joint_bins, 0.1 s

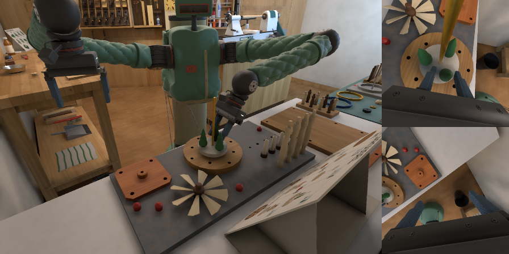R joints 117 58 -100 85 -77 104 -152, 816 -490 1071, 0 0 -100, 0 -100 0, 110. L joints 105 28 -104 102 100 -47 3, 791 -99 880, 19 -52 -83, -94 -35 1, 44. Torso joints 472. Camera 1395 -320 1287, -85 18 -50, 22 98 -2

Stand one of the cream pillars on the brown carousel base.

128 128 128 128 128 128 128 255 131 129 128 129 131 127 127 101 128
